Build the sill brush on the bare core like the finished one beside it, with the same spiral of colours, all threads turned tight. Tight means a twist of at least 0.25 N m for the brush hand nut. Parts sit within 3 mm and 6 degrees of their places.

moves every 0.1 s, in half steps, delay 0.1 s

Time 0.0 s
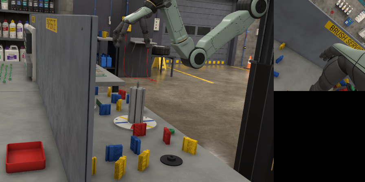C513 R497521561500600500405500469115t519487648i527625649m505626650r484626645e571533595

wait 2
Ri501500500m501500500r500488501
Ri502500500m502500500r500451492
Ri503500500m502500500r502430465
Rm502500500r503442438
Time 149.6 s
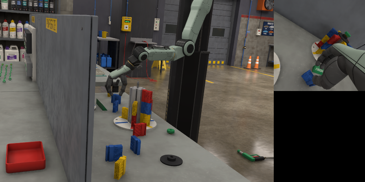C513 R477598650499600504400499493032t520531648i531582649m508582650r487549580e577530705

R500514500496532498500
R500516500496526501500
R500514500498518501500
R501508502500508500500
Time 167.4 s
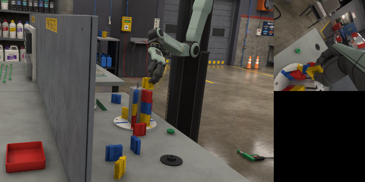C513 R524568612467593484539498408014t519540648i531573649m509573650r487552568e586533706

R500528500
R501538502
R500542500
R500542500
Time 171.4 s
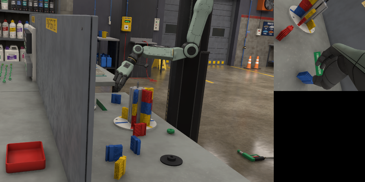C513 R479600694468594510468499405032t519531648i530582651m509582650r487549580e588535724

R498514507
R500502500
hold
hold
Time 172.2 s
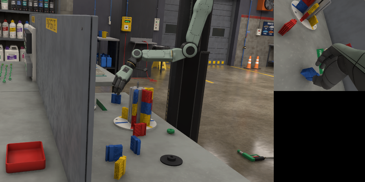C513 R480608695468594510468499405032t519531648i530582651m509582650r487549580e587535724

R500536500t500504501i500492500m499494500
R500526500t500507501i500490500m500491500
R500514500t500510500i500492499m500490500
Ri500493499m500494500
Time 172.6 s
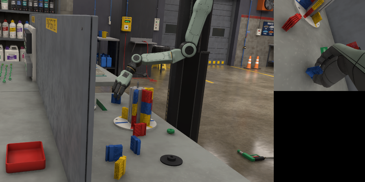C513 R479614695467594511468500405017t519537649i530573651m508573650r487549580e586534723

Rt500501499i500497499
R503502500t501507498i500495499m500497498r500500499
Rt502515495i499492497m500494496r500500496
Rt502521494i498490497m499492496
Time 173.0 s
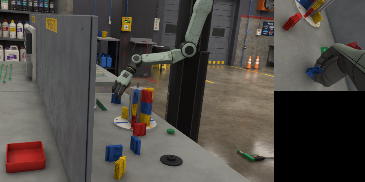C513 R479614695467594511468500405015t519537649i531571650m508572650r487549578e586534723

R500496500r500500496
R499474498500502500500r500500497
R499448496500506500500i499489496r500500497
R499424493500516500500r500500497
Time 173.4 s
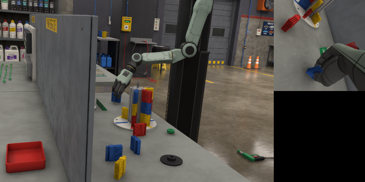C513 R479608694467594511466500406014t519539648i531571650m508572650r487549573e588535723

R500408490500526500500r500501497
R500404487500534500500
R499404486500538500500t503519494r500501497
R499408486500538500500
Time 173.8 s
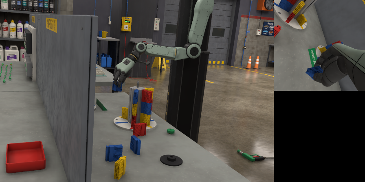C513 R480590693470594518448500415013t519538649i531570650m508572650r487550571e593535723

R497408487500536500500
R497406487500536500500r500502499
R499406486500536500500
R497406484500538500500
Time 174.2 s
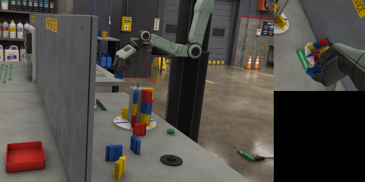C513 R480567690477594526424499435013t519538649i531570650m508572650r487552568e592535721

R496408485500538500500
R497408487500536500500
R497410487502534499500
R497418487500526497500
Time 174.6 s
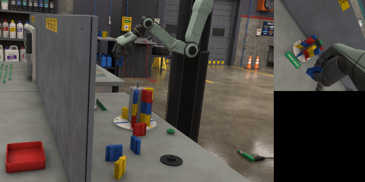C513 R479546687485594531409499459013t519538649i531570650m508572650r487552568e583533715

R500434490500514497500
R501462494502506499500
hold
hold
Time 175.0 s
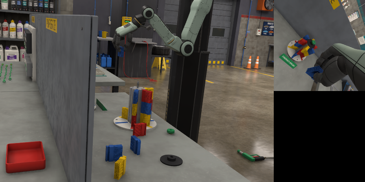C513 R479537686488594532406499466013t519538649i531570650m508572650r487552568e577532712

hold
hold
B503500500
B507500500
B513500501
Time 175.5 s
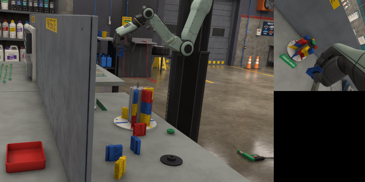C513 R479537686488594532406499465013t519538649i531570650m508572650r487552568e577531711

B518500502
B523500503
R500500497 B528500503
B533500504
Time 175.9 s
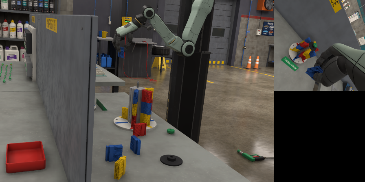C513 R480537676487594532406499465013t519538649i531570650m508572650r487552568e578531700

B537500504
B541500504
B546500504
B550500505
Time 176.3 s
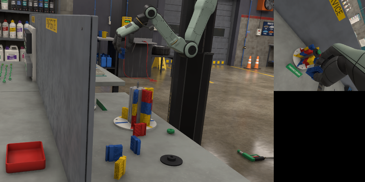C513 R483537658487594532407499464013t519538649i531570650m508572650r487552568e580531682

B552500506
B555500506
B558500506
Rt504519494i497489496m500492497 B561501506
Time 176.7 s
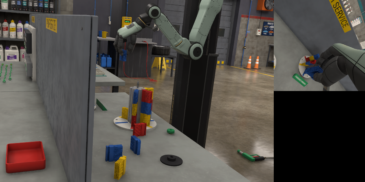C513 R486537636487594532407500463013t519538649i531570650m508572650r487552568e583531664

B562501506
B564500504
B565500504
B565500507
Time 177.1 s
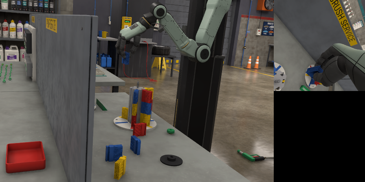C513 R491537602486594532408500461013t520538649i530571650m508571650r487552568e588531629

B565501507
B565501506
B565500505
B563500504
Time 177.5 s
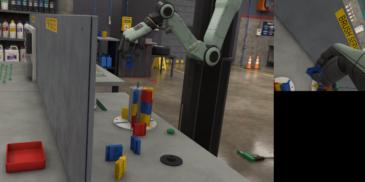C513 R496537575485594531409500459013t520538649i530571650m508571650r487552568e591531607

B562500506
B560501507
B557501506
B554500504
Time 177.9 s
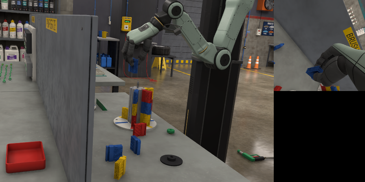C513 R502537542485594531410500457013t520538649i530571650m508571650r487552568e597531573

B552500503
B549500504
B545500504
B540500504
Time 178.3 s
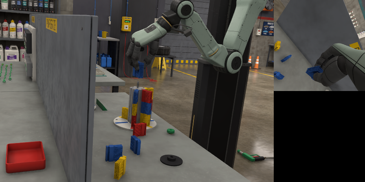C513 R506537519485594531410500456013t520538649i530571650m508571650r487552568e601531552

B536500504
B531500503
B527500503
B522500503
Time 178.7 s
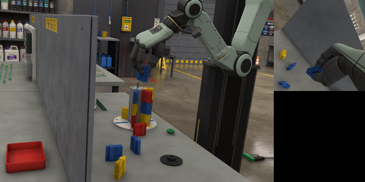C513 R510537502484594531410500455013t520538649i530571650m508571650r487552568e604531537

B517500502
B511500501
B506500500
B502500498
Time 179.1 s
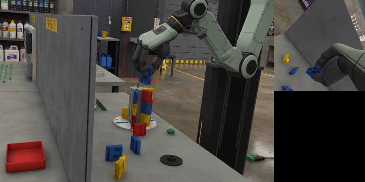C513 R512537495484594531411500455013t520538649i530571650m508571650r487552568e606531532

B500500493
B499500485
B499500476
R498500501 B499500468
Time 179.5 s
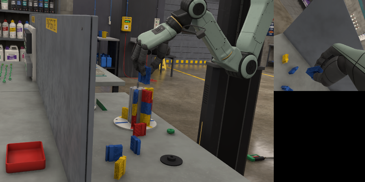C513 R510537499485594531409499458013t520538649i530571650m508571650r487552568e604531533

B499500462
B499500456
B499500450
B498500444
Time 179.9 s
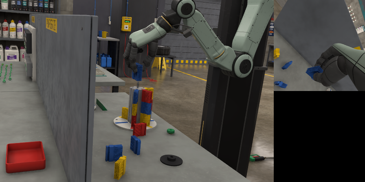C513 R503537512488594533406500467013t520538649i530571650m508571650r487552568e601531536

B498500441
B498500438
R500500503 B498500435
B498500434
